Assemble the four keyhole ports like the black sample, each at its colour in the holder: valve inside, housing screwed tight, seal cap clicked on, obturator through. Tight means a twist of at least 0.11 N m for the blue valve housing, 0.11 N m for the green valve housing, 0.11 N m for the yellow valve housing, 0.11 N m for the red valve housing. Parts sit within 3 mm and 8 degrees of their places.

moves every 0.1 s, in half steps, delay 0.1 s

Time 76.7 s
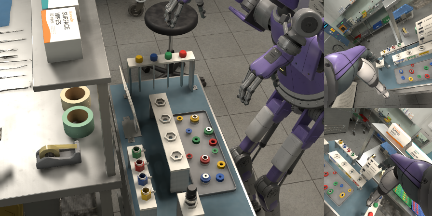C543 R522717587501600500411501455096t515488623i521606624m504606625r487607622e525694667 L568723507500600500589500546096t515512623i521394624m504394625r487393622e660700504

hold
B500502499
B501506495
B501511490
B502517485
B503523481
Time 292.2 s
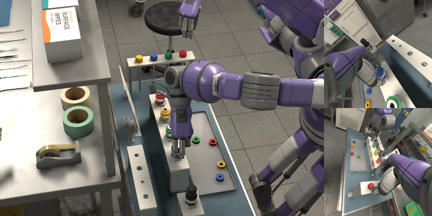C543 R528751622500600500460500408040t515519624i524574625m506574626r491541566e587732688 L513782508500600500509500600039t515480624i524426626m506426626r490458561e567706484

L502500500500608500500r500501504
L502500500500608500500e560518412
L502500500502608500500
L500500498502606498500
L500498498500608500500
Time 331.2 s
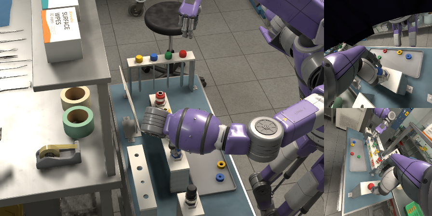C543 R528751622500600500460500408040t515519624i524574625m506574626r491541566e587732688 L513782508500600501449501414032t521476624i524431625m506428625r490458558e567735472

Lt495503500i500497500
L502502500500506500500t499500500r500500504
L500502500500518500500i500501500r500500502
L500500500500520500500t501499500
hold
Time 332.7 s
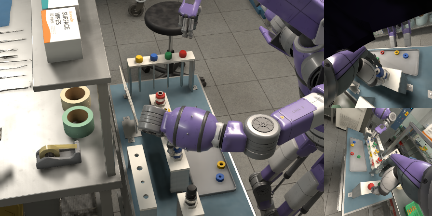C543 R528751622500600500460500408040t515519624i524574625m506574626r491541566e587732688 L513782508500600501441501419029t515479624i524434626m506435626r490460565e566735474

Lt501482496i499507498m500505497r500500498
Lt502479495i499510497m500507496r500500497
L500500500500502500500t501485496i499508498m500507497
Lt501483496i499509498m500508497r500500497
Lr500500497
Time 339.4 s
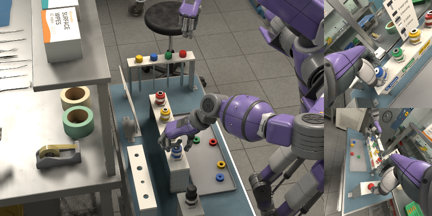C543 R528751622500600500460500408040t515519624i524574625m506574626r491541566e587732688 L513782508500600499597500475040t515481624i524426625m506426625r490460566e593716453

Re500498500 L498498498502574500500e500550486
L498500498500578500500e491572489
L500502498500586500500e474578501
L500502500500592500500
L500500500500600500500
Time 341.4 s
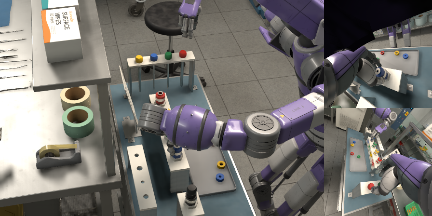C543 R528751622500600500460500408040t515519624i524574625m506574626r491541566e587732688 L513781508500600501440500420030t516477624i524432625m506432625r490460566e565734474

Li500505500m500502500
Lt500494499i500500499m500501499
Lt501489498i500501499m500502499r500500498
Lt501485497i499502499m500504498r500500497
L500500500500496500500t501488498i499505499
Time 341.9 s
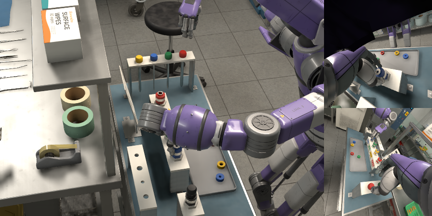C543 R528751622500600500460500408040t515519624i524574625m506574626r491541566e587732688 L513781508500600500440500420027t515476624i524434625m506434625r490460565e565734474

L500500500500472500500i499506499m500506498r500500497
L500500500500444500500r500500497
L500500498500418500500t501491498i499505499m500505498e556498435
L500500498500400500500t501490498r500500497
L500500500500390500500t501489498e582486427
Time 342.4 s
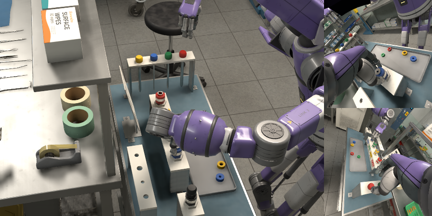C543 R528751622500600500460500408040t515519624i524574625m506574626r491541566e587731688 L513781507500600500482500402027t515476624i524434625m507434625r490460561e576734462

L502500500500390502500r500499497
L502500500502398502500
L500500500502406502500r500499498e553462471
L500500500500410502500
L502500500500414500500
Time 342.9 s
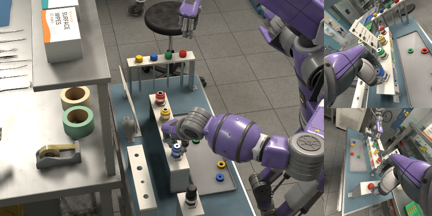C543 R528751622500600500460500408040t515519624i524574625m506574626r491541566e587732688 L513781507500600500569500427027t515476624i523434625m507434625r490459557e592726451

L502500500500418500500t502489497m499506498r500499499e510464501
L500502500500418500500
L500502500498414500500e478472519
L500502500498410500500
L500500500498400500500e445476543
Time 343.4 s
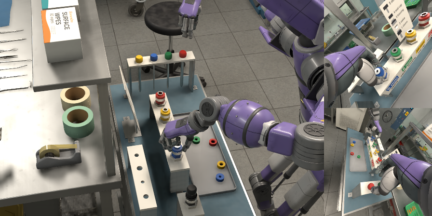C543 R528751622500600500460500408040t515519624i524574625m506574626r491541566e587732688 L513781508500600500600500496026t515475624i523434625m506434625r490458556e590719455

L500500500498390500500
L500500500498388500500e424476572
L500500500498386498500
L500500500498388498500e427494582
L500500502498390498500
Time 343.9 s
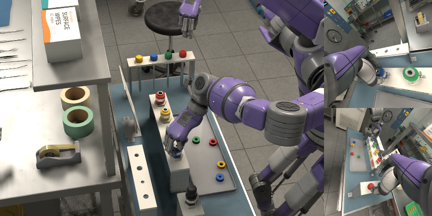C543 R528751622500600500460500408040t515519624i524574625m506574626r491541566e587732688 L513781507499600501558500582026t515475624i523433625m506434625r490458556e571714472

L500500502498388498500e444496584
L500500502498386498500e453480589
L500500502498386498500e462480585
L500498502500392498500e470500566
L500498502500410498500t502490498i499507498r500499500e478508549
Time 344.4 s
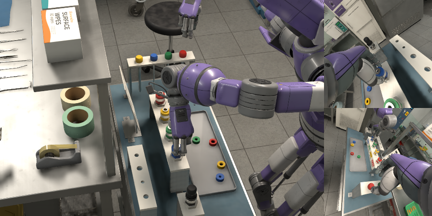C543 R528751622500600500460500408040t515519624i524574625m506574626r491541566e587732688 L513781507500600500460500592026t515475624i523433625m506434625r490458556e560713492

L500500500500436500500
L500500502500464500500
Le497502506
hold
hold
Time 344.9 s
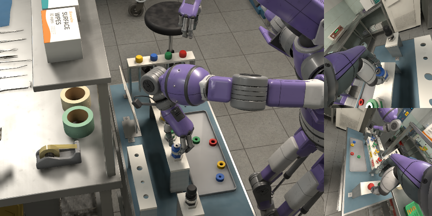C543 R528751622500600500460500408040t515519624i524574625m506574626r491541566e587732688 L513781507501600500427501569026t516475624i523434625m506434625r490457556e558714496

hold
Lt500493499i500504499m500503499
L498500500500502500500t500498500i500501500m500501500
L498500500500506500500t500501500i500499500m500499500
L500500500500512500500t500501500i500499500m500498500
L500500500500534500500t500502500i500498500m500498500
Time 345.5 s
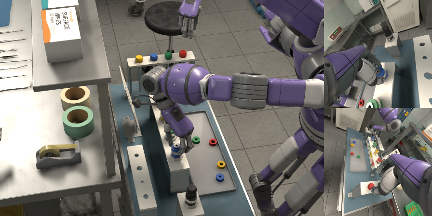C543 R528751622500600500460500408040t515519624i524574625m506574626r491541566e587732688 L513781508501600500430501571029t516477624i524432625m506433625r490457556e559714496

L500500500500558500500t500503500i500498500m500498500
L500500500500582502500t500504500i500496500m500497500e523464475
L500500500500600502500t500502500m500497500
L502500498500606500500i500497500m500496500r500501502
L500498500500610500500t499500500r500501505e543472442
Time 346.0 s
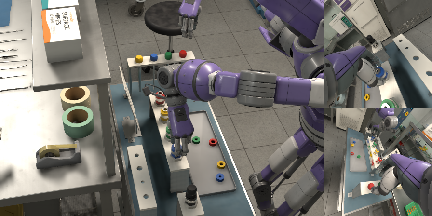C543 R528751622500600500460500408040t515519624i524574625m506574626r491541566e587732688 L513781508500600499491501600036t516480624i524428625m506429625r490457556e565706487

L500500500500608500500i500499500r500501505
L502500500500610500500r500501505e556506414
L502502500500610498500r500501505
L500500500500610500500r500502504
L500502500502608500500m501499500r500501503e570542415
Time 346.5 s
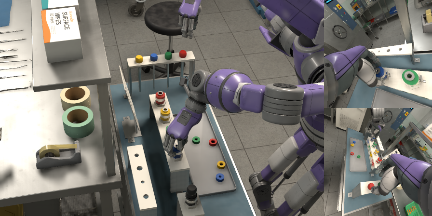C543 R528751622500600500460500408040t515519624i524574625m506574626r491541566e587731688 L513781508500600499580501560038t515480624i524427625m506427625r490459564e580707466

L500500498502608500500
L500500496502598500500
L500500496502588500500
L500502498502580498500
L498500498500576500500
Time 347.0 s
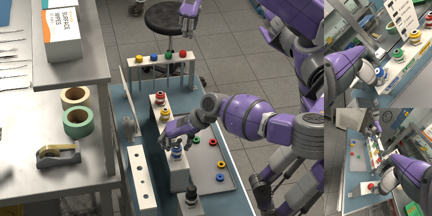C543 R528751622500600500460500408040t515519624i524574625m506574626r491541566e587732688 L513781508500600499597500475039t515480624i524427625m507426625r490460566e593716453

Re500500502 L496500499500576502500e500548486
L498502498500580500500e487570492
L500502498500586500500e472580501
L500500500500592500500
L500502500500602500500
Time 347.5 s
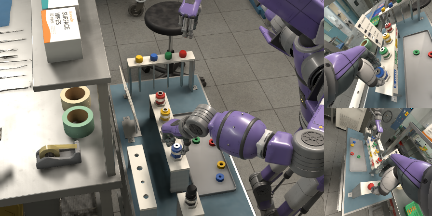C543 R528751622500600500460500408040t515519624i524574625m506574626r491541566e587732688 L513781507500600500555500416039t515480624i524427625m507426625r490460566e588731453

L498498502500606500500
L500502502500612500500
L500500500500608500500
L500500500500594500500e431490575
L500500502498572500500
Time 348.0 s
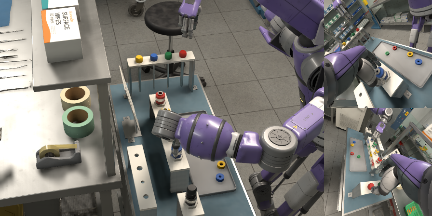C543 R528751622500600500460500408040t515519624i524574625m506574626r491541566e587732688 L513781507500600502463502407039t515480624i524427625m507426625r490460566e569735470

L500498500496542500500
hold
hold
hold
Lt500497500i500503500m500503500
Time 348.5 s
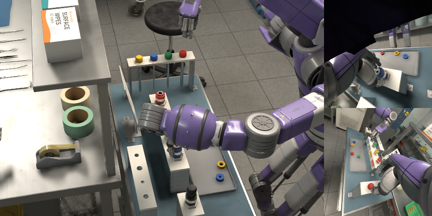C543 R528751622500600500460500408040t515519624i524574625m506574626r491541566e587732688 L513781507500600500440500420039t515480624i524427625m507426625r490460566e565734474

Lt500495500i500505500m500505500
Li500505500
Lt500496500i500505500m500505500
Lt500501500i500505500m500505500
Li500505500m500505500
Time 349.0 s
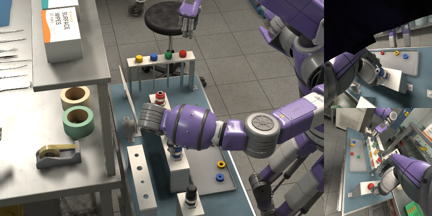C543 R528751622500600500460500408040t515519624i524574625m506574626r491541566e587732688 L513781507500600500440500420029t516476624i524433626m507432625r490460566e565734474

Lt500498500i500501500m500501500
Lt500492499i500501499m499501499r500500499
Lt501487498i499502499m499502499r500500497
Lt501487497i499505498m500504498
L500500500500496500500t501488497i499507498m500506498r500500497
